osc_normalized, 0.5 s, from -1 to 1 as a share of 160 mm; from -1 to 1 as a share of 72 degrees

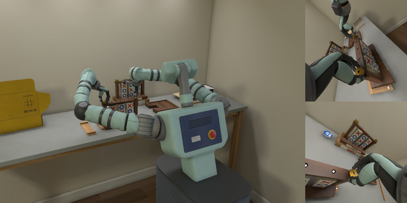R 606 65 973, 1 0 -100, 88 -47 1, 20, tips 12 23 105, 18 56 105, 3 55 105. L 601 276 972, 1 -1 -100, -36 93 -1, 21, tips 13 -23 104, 18 -57 105, 3 -55 105. Base. Camera -873 755 1526, 82 -46 -34, -48 -88 2

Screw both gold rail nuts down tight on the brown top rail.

[-0.008, 0.001, 0.000, 0.005, 0.005, 0.570, 0.27, -0.006, -0.053, 0.007, 0.000, 0.047, 0.001, -0.002, 0.047, 0.005, -0.004, 0.001, -0.005, 0.003, 0.003, 0.574, 0.30, -0.002, 0.050, 0.003, 0.001, -0.034, 0.002, -0.001, -0.036, 0.001, 0.000, 0.000, 0.000]
